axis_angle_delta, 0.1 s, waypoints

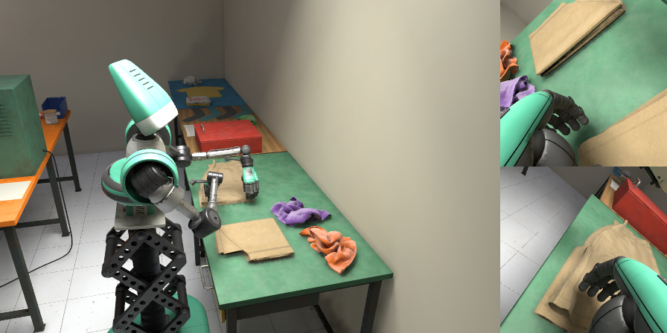R 290 257 842, -1 12 -99, 0 99 12, 53, tips 15 13 124, 21 81 125, 4 82 125, -13 82 122, -28 84 109. L 488 260 843, -1 7 -100, 0 100 7, 53, tips 15 -12 124, 21 -81 125, 4 -81 125, -12 -82 122, -28 -83 109. Base. Camera 71 -1448 1841, 22 87 -43, 97 -24 1

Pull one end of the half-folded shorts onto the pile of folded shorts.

right position: -0.2 0.3 -1.5; rotation: 0.62 -0.06 -0.78 0.3; gripper: 5.4; thumb: 0.0 0.0 0.0; index: 0.0 0.0 0.0; middle: 0.0 0.0 0.0; ring: 0.0 0.0 0.0; little: 0.0 -0.1 0.0
left position: -0.1 0.2 -1.5; rotation: 0.51 -0.08 0.86 0.4; gripper: 5.4; thumb: 0.0 0.1 0.0; index: 0.0 0.1 0.0; middle: 0.0 0.0 0.0; ring: 0.0 0.1 0.0; little: 0.0 0.1 0.0
base: 0.0 0.0 0.0
